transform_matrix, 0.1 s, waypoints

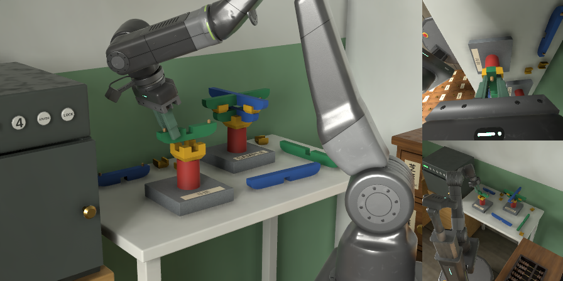R 531 -70 949, -18 -33 -93, 88 -48 0, 17. Base. Camera -103 1054 1310, 41 -87 -28, -90 -43 -1
matrix: 0.445 0.877 -0.180 0.531 0.812 -0.480 -0.332 -0.070 -0.378 0.001 -0.926 0.949; gripper: 0.017
base: 0.000 0.000 0.000

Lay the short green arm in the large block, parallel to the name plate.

matrix: 0.445 0.877 -0.180 0.531 0.812 -0.480 -0.333 -0.070 -0.378 0.002 -0.926 0.949; gripper: 0.000
